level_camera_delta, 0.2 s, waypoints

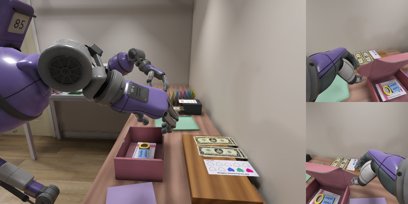R 5 155 365, 14 80 58, 99 -8 -13, 31, tips 14 24 125, 21 70 125, 4 70 125, -12 69 122. L 19 169 727, -1 84 -54, -100 2 5, 31, tips 15 -24 124, 21 -69 125, 4 -69 125, -12 -70 122. Base. Camera 1170, 0 29 96, 100 0 0

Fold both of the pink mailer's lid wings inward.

R513504493500501507501t500500500i501500500m500500500r500500500 L523492493496499502499t500500500i500500500m500500500r500500500 B500500500
